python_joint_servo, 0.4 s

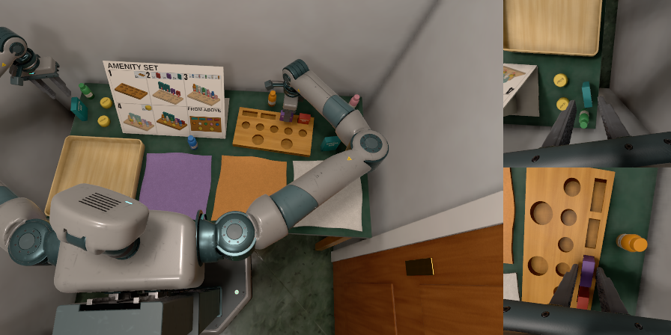R joints 87 63 -92 98 -92 85 -44, 588 -439 61, -1 0 -100, 98 -19 -1, 36. L joints 93 55 -84 91 -88 99 -137, 634 400 178, 0 0 -100, -11 99 0, 44. Torso joints 632. Base. Camera -30 -275 1161, 34 -1 -94, -3 -100 0
right.servo_j([1.512, 1.098, -1.610, 1.713, -1.608, 1.487, -0.765])
right.gripper.move(0.036)
left.servo_j([1.627, 0.960, -1.459, 1.590, -1.536, 1.720, -2.392])
left.gripper.move(0.044)
torso.move(0.632)
base.move(0.000, 0.000, 0.000)

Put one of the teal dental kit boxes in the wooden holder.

right.servo_j([1.588, 1.115, -1.570, 1.739, -1.570, 1.587, -0.767])
